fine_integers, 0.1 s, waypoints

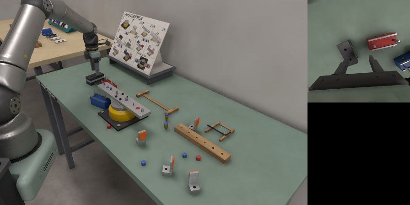R 664 -119 890, -1 -1 -100, -85 -53 1, 62. Base. Camera -528 -466 1433, 85 2 -53, 2 -100 0
66360,-11918,88997,27378,-15251,-36,6242,0,0,0

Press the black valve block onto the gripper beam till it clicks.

69647,-10151,87144,29343,-11276,27,6242,20,3,1
